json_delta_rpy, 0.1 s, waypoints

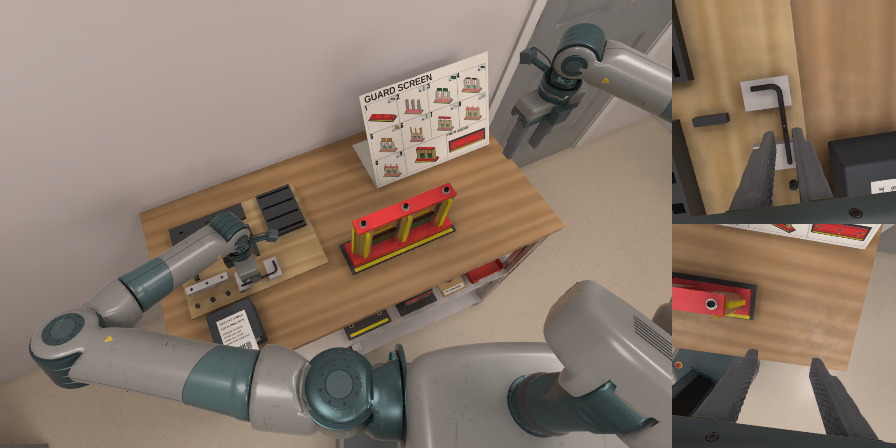R 608 -173 344, 0 -1 -100, 41 -91 1, 60. L 406 483 66, 1 0 -100, -91 -41 -1, 20. Base. Camera 24 229 1084, 46 3 -89, 1 -100 -3

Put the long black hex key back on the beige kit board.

{"right": {"position": {"x": -0.7, "y": 0.4, "z": 0.1}, "rotation": {"roll": 0.2, "pitch": 0.3, "yaw": 0.1}}, "left": {"position": {"x": 0.5, "y": 0.1, "z": 56.8}, "rotation": {"roll": -0.5, "pitch": 0.6, "yaw": -0.5}}, "base": {"forward": 0.1, "left": -0.7, "turn_left": -0.1}}
